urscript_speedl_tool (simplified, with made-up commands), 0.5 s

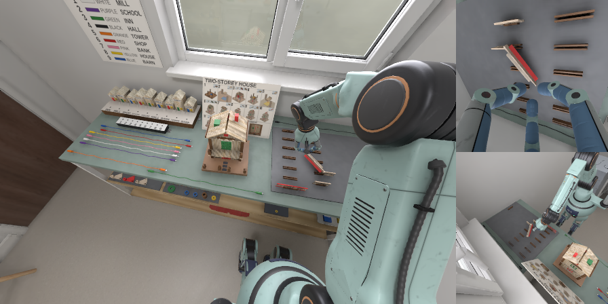R 371 587 403, 41 91 -3, -64 32 70, 20, tips 0 -18 146, 16 9 146, -15 9 146. Base. Camera 1478, 0 84 54, 100 0 0

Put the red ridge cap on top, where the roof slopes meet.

speedl(in_tool([-0.022, -0.042, 0.150, 0.09, -0.18, -0.18]), a=5)
rq_move(219)
set_thumb([0.000, 0.000, 0.000])
set_index([0.000, 0.000, 0.000])
set_middle([0.000, 0.000, 0.000])
set_base([0.000, 0.000, 0.000])
